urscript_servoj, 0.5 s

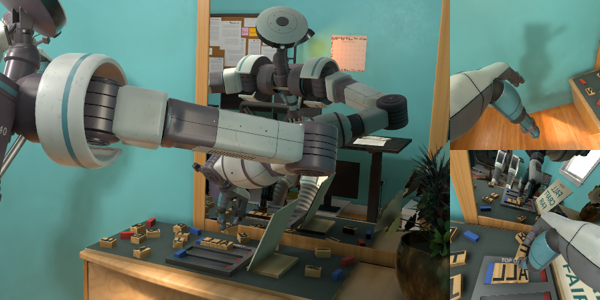R joints 96 65 -91 111 34 -63 99, 730 -339 99, 11 16 -98, 86 -52 1, 22, tips 21 28 153, 22 88 154, 9 54 83. L joints 98 57 -41 114 65 -99 43, 702 303 486, 0 0 -100, -100 0 0, 119, tips 22 14 152, 30 -130 154, 6 -130 154. Torso joints 448. Camera -969 -748 649, 95 24 -17, 25 -97 3
servoj([1.6720, 1.1303, -1.5938, 1.9430, 0.5974, -1.0988, 1.7207]) # right
rq_move(207) # right
set_thumb([0.021, 0.028, 0.153]) # right
set_index([0.022, 0.088, 0.154]) # right
set_middle([0.009, 0.054, 0.083]) # right
servoj([1.7095, 0.9943, -0.7211, 1.9898, 1.1336, -1.7256, 0.7469]) # left
rq_move(0) # left
set_thumb([0.022, 0.014, 0.152]) # left
set_index([0.030, -0.130, 0.154]) # left
set_middle([0.006, -0.130, 0.154]) # left
set_torso([0.448])

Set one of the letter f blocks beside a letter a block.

servoj([1.6671, 1.2967, -1.6564, 1.9706, 0.6870, -0.7519, 1.3654]) # right
rq_move(239) # right
set_thumb([0.022, 0.046, 0.149]) # right
set_index([0.024, 0.071, 0.150]) # right
set_middle([0.009, 0.055, 0.079]) # right
servoj([1.7106, 0.9939, -0.7216, 1.9884, 1.1331, -1.7268, 0.7455]) # left
